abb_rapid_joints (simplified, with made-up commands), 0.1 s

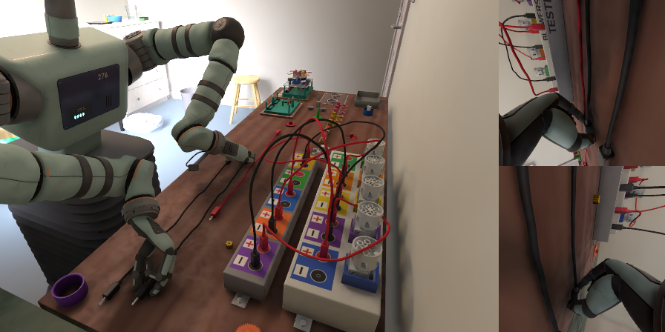R joints 98 63 -106 125 77 -129 123, 509 -301 10, 2 -75 -66, 100 1 2, 11, tips 12 23 104, 13 56 105, 5 37 63. L joints 119 30 -120 113 104 -123 141, 498 161 10, -1 76 -65, -100 -3 -2, 11, tips 12 -23 104, 13 -56 106, 6 -37 62. Torso joints 127. Base. Camera 798 -531 437, -33 79 -51, 93 38 -1
T_ROB_R: MoveAbsJ [97.6,63.1,-106.2,124.9,77.2,-128.8,123.3], v10, fine, tool0;
T_ROB_R: g_MoveTo 11.2;
T_ROB_R: Set_thumb [12.0,22.5,104.5];
T_ROB_R: Set_index [13.0,55.9,105.2];
T_ROB_R: Set_middle [5.1,36.7,62.5];
T_ROB_L: MoveAbsJ [118.7,30.0,-120.1,112.8,103.8,-122.9,140.8], v10, fine, tool0;
T_ROB_L: g_MoveTo 10.7;
T_ROB_L: Set_thumb [11.9,-22.9,104.3];
T_ROB_L: Set_index [12.9,-55.8,105.6];
T_ROB_L: Set_middle [5.7,-36.6,62.0];
Set_torso [127.0];
Set_base [0.0,0.0,0.0];

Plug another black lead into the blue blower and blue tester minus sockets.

T_ROB_R: MoveAbsJ [97.5,63.1,-106.2,124.9,77.0,-128.6,123.1], v10, fine, tool0;
T_ROB_R: g_MoveTo 11.0;
T_ROB_R: Set_thumb [12.8,22.6,104.0];
T_ROB_R: Set_index [12.6,56.6,105.3];
T_ROB_R: Set_middle [5.0,36.2,63.0];
T_ROB_L: MoveAbsJ [118.4,30.1,-120.1,112.6,103.4,-122.7,140.7], v20, fine, tool0;
T_ROB_L: g_MoveTo 11.0;
T_ROB_L: Set_thumb [12.8,-22.8,104.5];
T_ROB_L: Set_index [12.9,-55.5,105.6];
T_ROB_L: Set_middle [5.7,-36.5,62.1];
Set_base [0.1,0.0,0.0];
